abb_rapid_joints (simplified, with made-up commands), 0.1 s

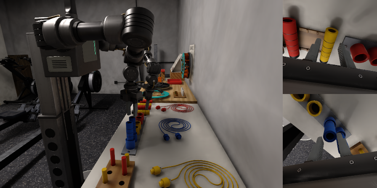R joints 92 21 -117 127 -67 -13 139, 377 -162 163, 0 0 -100, 81 -58 0, 33. L joints 82 24 -119 95 -63 -1 -24, 445 204 69, -17 1 -98, -9 -100 0, 42. Torso joints 835. Base. Camera 473 -924 474, -6 96 -26, 100 5 -2
T_ROB_R: MoveAbsJ [92.3,20.6,-117.0,127.0,-67.4,-13.5,138.6], v10, fine, tool0;
T_ROB_R: g_MoveTo 32.8;
T_ROB_L: MoveAbsJ [81.7,23.5,-118.5,95.3,-62.8,-1.2,-23.9], v10, fine, tool0;
T_ROB_L: g_MoveTo 42.2;
Set_torso [835.2];
Set_base [0.0,0.0,0.0];

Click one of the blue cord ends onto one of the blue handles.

T_ROB_R: MoveAbsJ [95.6,20.9,-116.3,128.7,-67.6,-10.5,135.4], v150, fine, tool0;
T_ROB_L: MoveAbsJ [81.7,23.4,-118.7,95.3,-62.6,-1.2,-23.9], v10, fine, tool0;
